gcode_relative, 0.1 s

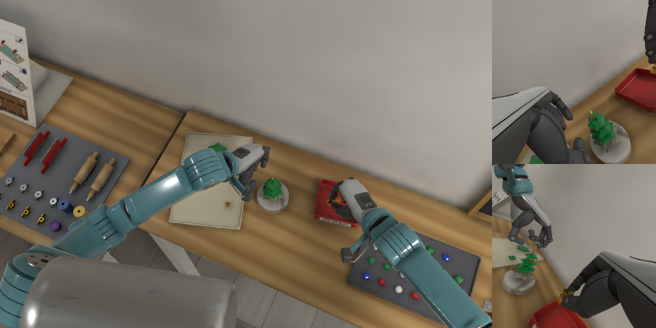R 491 -92 1021, 11 41 -91, 75 56 34, 0, tips 16 37 124, 17 54 125, 6 45 63. L 484 93 998, 1 -21 -98, -100 2 -2, 21, tips 17 -22 106, 17 -72 108, 6 -44 74. Base. Camera 68 -161 2038, 37 25 -89, 45 -89 -7

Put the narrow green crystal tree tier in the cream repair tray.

T1 G91 G1 X0.0 Y0.0 Z0.0 A0.0 B0.0 C0.0 S0.6
T2 G91 G1 X0.1 Y-3.4 Z0.2 A0.0 B0.0 C0.0 S21.6
